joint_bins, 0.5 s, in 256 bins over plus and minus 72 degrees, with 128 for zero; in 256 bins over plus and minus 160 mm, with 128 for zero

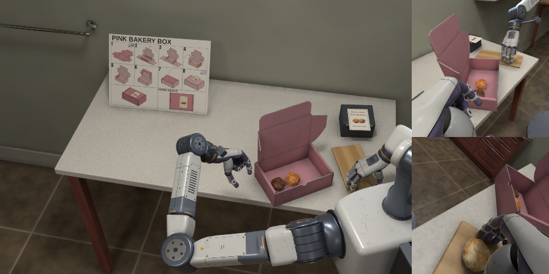R joints 83 59 -105 117 101 -41 -34, 413 -144 28, -7 1 -100, 14 99 0, 72, tips 15 3 125, 21 90 126, 4 90 125, -12 91 122, -28 92 108. L joints 40 66 -24 102 116 -88 -14, 436 289 196, -40 -30 -87, -60 80 0, 34, tips 15 -13 124, 15 -80 125, 7 -43 74, -10 -40 66, -21 -39 59. Torso joints 647. Camera -640 586 1540, 69 -12 -72, -22 -97 -5

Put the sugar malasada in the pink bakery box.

128 128 128 128 128 128 128 108 129 138 128 128 117 128 128 118 128 128 109 128 127 113 129 128 128 128 128 128 128 128 91 128 128 128 128 128 128 128 128 128 128 128 128 128 128 128 128
